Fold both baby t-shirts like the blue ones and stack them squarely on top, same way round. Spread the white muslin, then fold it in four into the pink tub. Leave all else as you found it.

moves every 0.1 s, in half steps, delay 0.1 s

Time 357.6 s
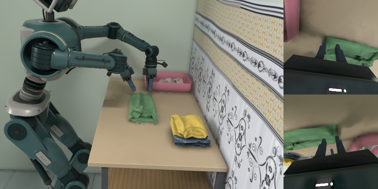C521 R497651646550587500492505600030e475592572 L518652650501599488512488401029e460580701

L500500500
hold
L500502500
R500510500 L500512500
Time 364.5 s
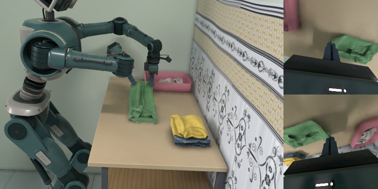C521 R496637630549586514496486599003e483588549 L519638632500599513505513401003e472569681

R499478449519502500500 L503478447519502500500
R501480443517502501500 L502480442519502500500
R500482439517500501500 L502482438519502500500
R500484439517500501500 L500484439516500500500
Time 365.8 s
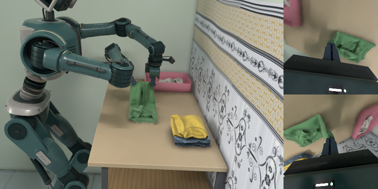C521 R496630611549581531497466594003e483589521 L519631613499594534503534406003e477566655

R501500509 L501500509 B500496500
R500500512 L500500512 B500494500
R499500514 L500500516e497492514 B499493500
R499500517 L500498519e496490516 B499491500
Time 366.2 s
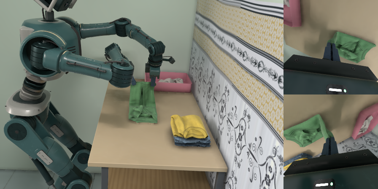C521 R496630611549582530497467594003e483589521 L519631613499594534503534406003e477566655

R499498522503500501500 L499498522 B499489500
R498498524 L500500523 B500488500
R500500526 L502500527 B500487500
R501500528500500500500 L501500528 B500486500
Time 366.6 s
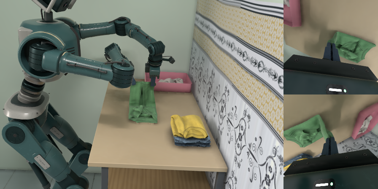C521 R496630611549581531498466594003e484589521 L519631613499594534503534406003e477565654

R500500531 L500500531 B499485500
R498500532 L498500532 B499484500
R497500533 L499500533 B499484500
R499500533 L500500535 B499483500
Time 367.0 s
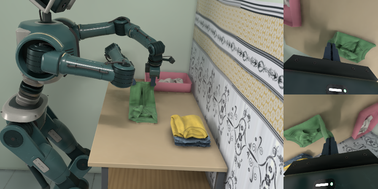C521 R496630611549581531497466594003e484589522 L519631613499594534503534406003e476565653

R499500533 L500500535 B499483500
R499498536 L500500535 B499483500
R499498536 L499500533e491494527 B499483500
R500500535 L500500535e491492524 B500483500
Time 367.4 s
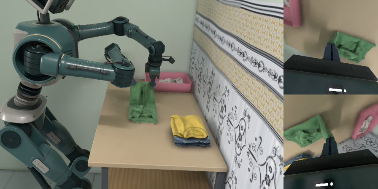C521 R496630611549581531498466594003e484589522 L519631613499594534503534406003e474565652

R498500532 L501498532e491496524 B500483500
R500500531 L500500531e490496525 B499484499
R498500532 L500500531 B499485499
R499500529 L499498529 B499486500
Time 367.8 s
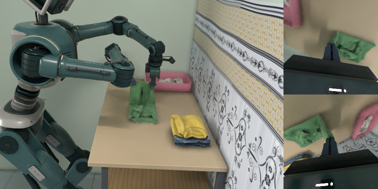C521 R496630611549581531498466594003e484589521 L519631613499594534502534406003e473564651

R500500526 L501500528 B500487500
R498500524 L501502525 B499487500
R499498522 L501500521 B499489500
R500500519 L500500519 B499490500
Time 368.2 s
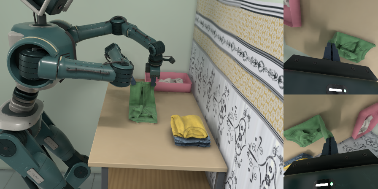C521 R496630611549581531498466594003e483588521 L520631613499594534503534406003e471564649

R499500517e495508515 L499500517 B500492500
R498500513 L501500513 B500493500
R499500510 L501500509 B500495500
R501500506 L500500507 B500497500
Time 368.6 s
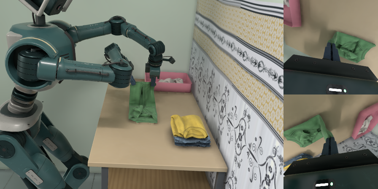C521 R496630611549581531498466594003e482589521 L519631613499594534502534406003e470564648

R500500504
hold
hold
hold
R500502484505500501500 L501502483507500500500
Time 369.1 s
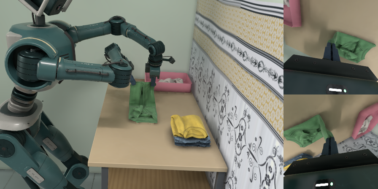C521 R496630611549581531498466594003e482589521 L519631613499594534502534406003e470564648

R500504465512502500500 L500504465513502499500
R501508455514502501500 L500506453516502500500
R500510458514500501500 L501508455516502500500
R499512461514500501500 L501510460517502501500
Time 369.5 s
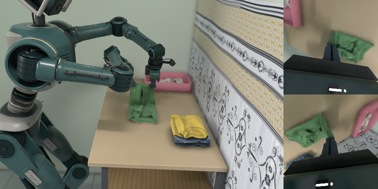C521 R496631605550579536498460591003e483591513 L519632607500591541502541409003e473564641

R500514458514502501500 L501512460516502500500
R500518458513502502500 L501514460514502501500
R501520460512502500500 L501518460513502499500
R500522462512502500500 L501522460513502499500
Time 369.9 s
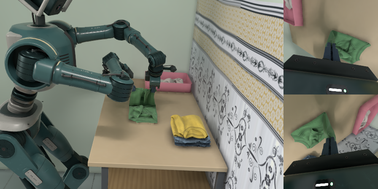C521 R496633597550575543499451587003e483596500 L520634598500586551500551414003e477566629

R500524462512502500500 L501526460513502499500
R500528462512500500500 L502530461513502499500e508522432
R501530464510500501500 L503530463512502500500
R500520477507500500500 L502518476
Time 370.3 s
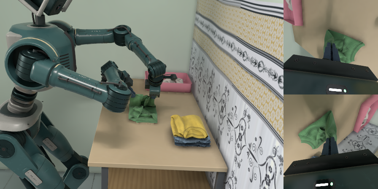C521 R496639588550571549500443582003e480602486 L520640589501580560500560420003e479572613

hold
L500500500502500499500
hold
hold
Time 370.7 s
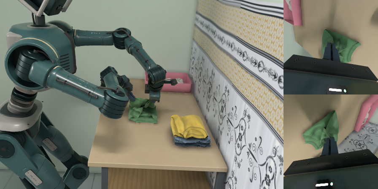C521 R496641586550570551500441581003e480603484 L520642587501579561499561421003e479573611

L501500502
hold
R500498500 L502500503
L502500503
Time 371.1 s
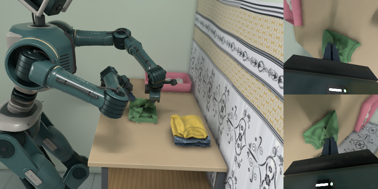C521 R496641586550570551500441581003e480603484 L520642587501579562499562421003e479573611

hold
R500500500
hold
hold
R500512488503500501500 L502512487503500501500
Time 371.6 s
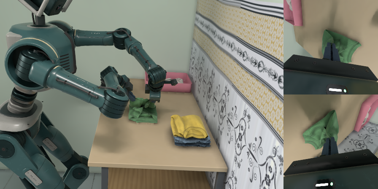C521 R496641586550570551500441581003e480603484 L520642587501579562499562421003e479573611

R500522477505500501500 L503522477505500501500
R501528471507500500500 L502528473507500500500
R502528476509500499500 L503526475508500498500
R499528479507500500500 L503526477506500499500
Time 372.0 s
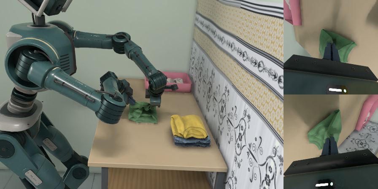C521 R497645582550568553500438579003e478605479 L521646583500576565499565424003e478577605

R499526479505500501500 L502528480506502499500
R498526482505500501500 L501526483504502500500
R499524487504500500500 L502524485504500500500
R499516491 L502516492
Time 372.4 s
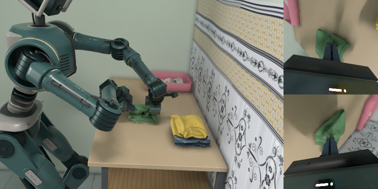C521 R496651578550566556501435576003e474609473 L521651579501574568499568426003e477582597

hold
L500500500
hold
R500500500
hold
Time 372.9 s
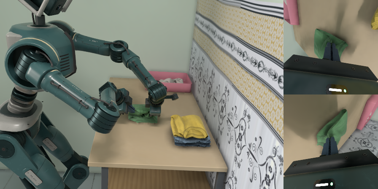C521 R496652577551566556500435576003e473610472 L521653578501573568500568427003e476585595

hold
L501500497
hold
hold
hold
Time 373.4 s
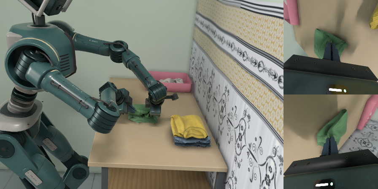C521 R496652577551566556500435576003e473610472 L521653578501573568500568427003e476585595

R500500500503500501510 L501500502500500500510
R500500500503500501506 L500500500500500500506
R500500500500500500500
L500500500500500500497
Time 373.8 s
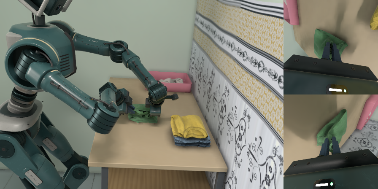C521 R496652577550565557500434575008e472611472 L521653578501573568500568427008e476585595

R500500500500500500497 L500500500
L500500500500500500505
R499500498500500500512 L500500500500500500511
hold
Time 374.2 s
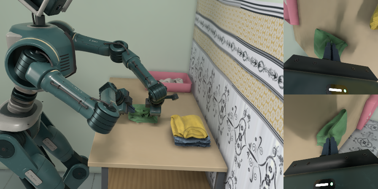C521 R496652577550565557500434575003e472610472 L521653578501573568500568427008e476585595

L500498500
R502500499
hold
hold
hold
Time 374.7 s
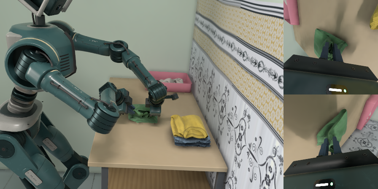C521 R496652577550565557500434575015e472610471 L521653578501573568500568427014e476585595

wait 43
R500500500500500500507 L500500500500500500508
L499500498
R499498498500500500510 L499500498500500500514
R501498497 L500498496
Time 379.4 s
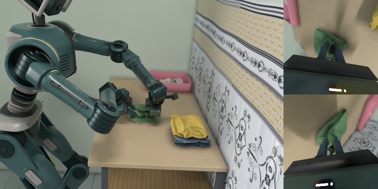C521 R496652577550565557500434575026e472610471 L521653578501573568500568427027e476585595

R501496495 L500498496
R500494488 L502494487
R496488482497500499504 L501488478498500501504
R493482474 L499482472
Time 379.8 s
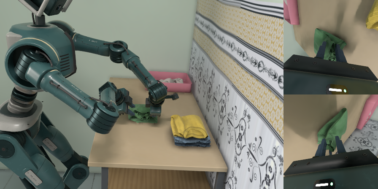C521 R496651575550565556500435576034e472610470 L521652576501573568500568427034e476585593

R492476467496500500500 L498476471497500499500
R490472469492502502500 L501472478490496499500
R488468472488506503500 L502466487484494500500
R486464478485506502500 L504460495481490500500e509460527
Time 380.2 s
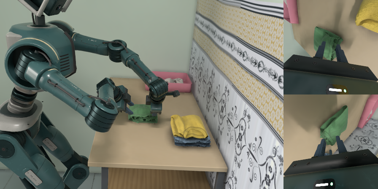C521 R494646569550568553502438578034e472606465 L521647571500577564501564423034e475583590

R484458477483506503500 L503454493480490498500
R482452478483506503500 L504448495481490500500
R481452481484506505500 L505448497483492499500
R488468488490504504500 L504464500488494500500
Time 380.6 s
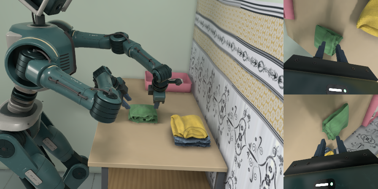C521 R491636564551575542506447585034e475598467 L522637570496585553507553416034e477575596

hold
hold
R500500500
hold
hold
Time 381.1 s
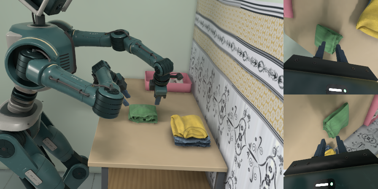C521 R490634563551577540508450586034e476595468 L522634570495587550508550414034e477572599

R505498501500510507500 L501500521496486500500
R510496501500520516503 L501500544490470499503
R515496502498524520500 L504500556487462498500
R515496502498524520500 L504500552487462498500
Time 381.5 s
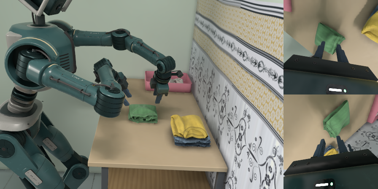C521 R491633563548580535519451585037e477595470 L522634575489589545520546414037e478572603

R514496501501526521500 L501500548490462499500
R517498501501526521500 L500500547490462499500e501498551
R518498503501524521500 L501500544488462500500e498496550
R520498502498524520500 L503500540488462500500
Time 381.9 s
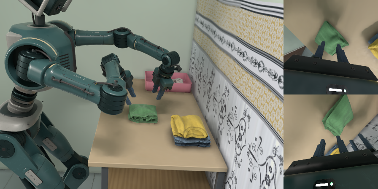C521 R495633563541587527541456580037e479594474 L523634585479592533544539419037e479573615

R520498502500524519500 L502500538488464500500
R520500502500524519500 L500500535490464499500
R520500502501524521500 L500498531487464498500
R523498503500524519500 L501500528487462498500
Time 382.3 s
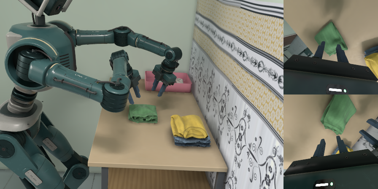C521 R499633564531593519563464569037e481594480 L523634594472594517567532433037e478573628

R524500504498524520500 L501502525488462500500
R524500504498524520500 L499504522490466499500
R525502506501526521500 L499506522490466499500e491500538
R527502509501528521500 L499508522490466499500
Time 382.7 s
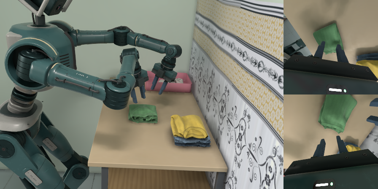C521 R504633565520597514579475557037e482594485 L523634599470595502582527450037e476574637

R529506517500528523500 L501510521488466500500
R532510522500528523500 L500514519488466500500
R533512527499526522500 L499516517490466499500
R533514527499526522500 L498516515490466499500
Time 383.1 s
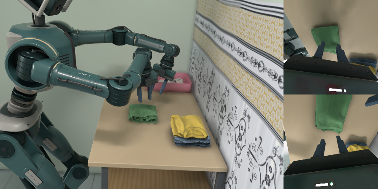C521 R510634568508599512590488541037e483594491 L523637602472595489592524467037e473576643

R534516529501526521500 L498518513488466500500
R533520527501528521500 L500520512488466500500
R531520523499528522500 L500520507490466499500
R528522518499526522500 L500520504490468499500
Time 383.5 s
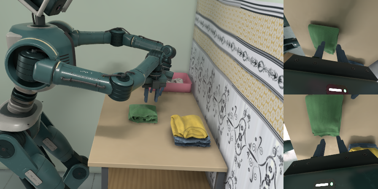C521 R517638574494599511597503523037e484594502 L523641605476594475597522489037e470579651

R524524516500522519500 L500520500493480500500
R522530513501520513500 L499524498497492499500
R521536511500518512500 L501526495e501506497
R517538508500516512500 L500528496e505506492
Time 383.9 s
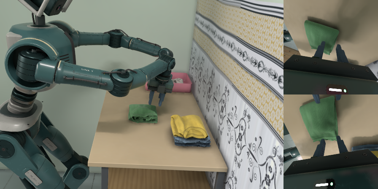C521 R522643577483598513598516507037e483594512 L523645605481593469598521501037e467583655

R510526505500510507500 L501518497
L500508500
hold
hold
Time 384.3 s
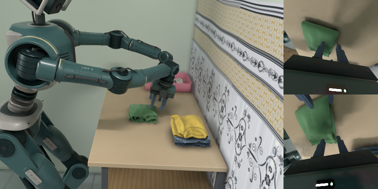C521 R524648578479597514598521501037e481594518 L523648605481593469598521501037e467583654

R500510500e502514499 L500510500e500514500
R500520500 L498520501
R500530500 L497530499
R500532500 L499530498
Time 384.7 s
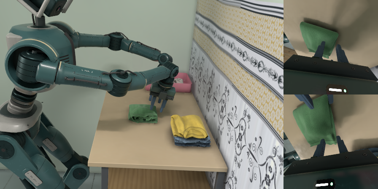C521 R524651578480597514598520501037e481596518 L523651605480593469598521501037e467586655

R498538501 L497538499
R500538500 L497538499
R500532500 L497532499
R497526499 L499524498
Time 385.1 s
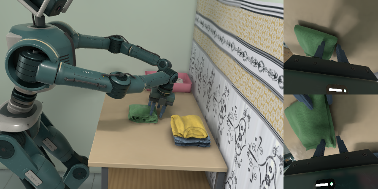C521 R523658578479597514598521501037e480599519 L522658604480593469598521501037e467589654

R500516500 L500516500
hold
hold
hold
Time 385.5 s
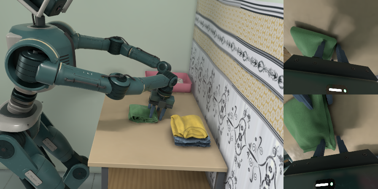C521 R523661578479597514598521501037e480600520 L522661604481593469598521501037e467591653

R500502500 L500502500
R500504500 L500504500
hold
L500504500
R500502500
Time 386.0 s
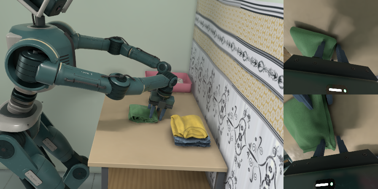C521 R523661578480597514598520501037e479600520 L522661604481593469598521501037e467591653

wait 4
R500502500
hold
hold
R500504500
R500506500
hold
hold
R497506499501500502495 L498502501500500500495
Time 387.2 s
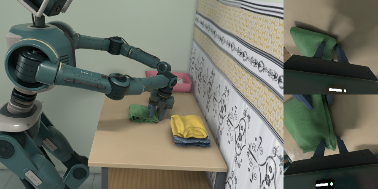C521 R523661578480597514598520501037e479601520 L522661604481593469598521501037e467591653

R497506499501500502490 L496502500500500500490
R495506499 L496502500
R493504500500500500493 L496502500500500500493
L496502500
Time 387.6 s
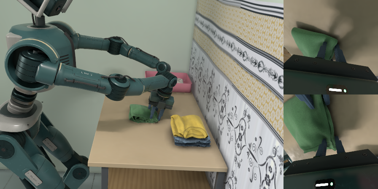C521 R523662578479597514598521501023e479601520 L521662604480593469598521501023e467591654

R496504500500500500494 L496502500500500500495
R496504500 L496502500
R495506499498500501494 L496502500500500500494
R495506499 L496502500
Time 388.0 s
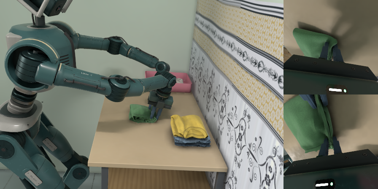C521 R522661578479597514598521502012e480602518 L520661604480593469598521501012e466591655

R493506500500500500496 L497504502500500500496
L496504500
R495506499 L494504501
R495506499 L494504501
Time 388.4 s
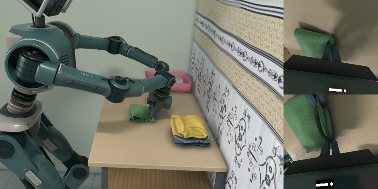C521 R521661578479597514598521502008e480602517 L519661604481593469598521501007e466591655

R495506499 L496504500
hold
hold
L498504501
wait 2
R497494499498500497500 L498494501501500497500e497488507
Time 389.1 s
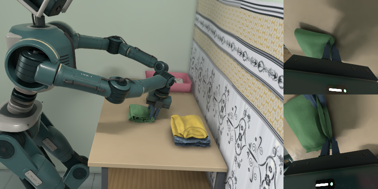C521 R520661578479597514598521502008e480602516 L518661604481593469598520500007e465591656

R495482499498500492500 L497480502500500493500e493482516
R493468500499500491500 L496468500499498491500e485476526
R495462499501500490500 L496462500499500491500
R495460499501500490500 L497464502501500490500
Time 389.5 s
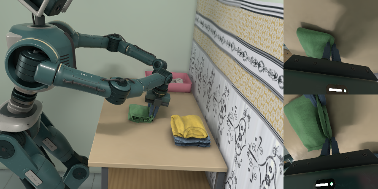C521 R519658578483598514599517501007e481602513 L518658604485594469599517501007e464588659

R495468499499500491500 L496470500501500490500
R497482499 L498482501
R500494500 L500492500499500498500
hold
